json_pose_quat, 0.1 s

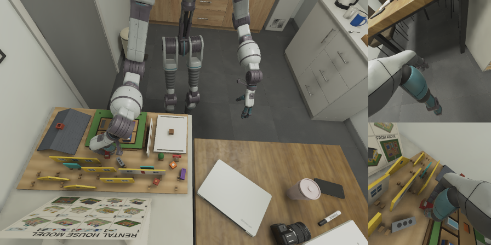R 576 -513 791, 0 0 -100, -16 -99 0, 8, tips 21 37 153, 24 77 155, 9 54 89. L 304 390 620, -15 -9 -99, -99 -3 15, 119, tips 22 14 152, 30 -130 154, 6 -130 154. Base. Camera 964 -267 1661, -49 17 -85, 20 98 8
{"right": {"position": [0.576, -0.513, 0.791], "rotation": [0.001, 0.997, -0.082, 0.001], "gripper": 0.008, "thumb": [0.021, 0.037, 0.153], "index": [0.024, 0.077, 0.155], "middle": [0.009, 0.054, 0.089]}, "left": {"position": [0.304, 0.390, 0.620], "rotation": [0.082, 0.717, -0.692, -0.022], "gripper": 0.119, "thumb": [0.022, 0.014, 0.152], "index": [0.030, -0.130, 0.154], "middle": [0.006, -0.130, 0.154]}, "base": [0.000, 0.000, 0.000]}

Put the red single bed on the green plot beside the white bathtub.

{"right": {"position": [0.571, -0.514, 0.822], "rotation": [0.001, 0.996, -0.086, 0.001], "gripper": 0.000, "thumb": [0.022, 0.047, 0.151], "index": [0.025, 0.068, 0.152], "middle": [0.009, 0.054, 0.085]}, "left": {"position": [0.304, 0.391, 0.621]}}
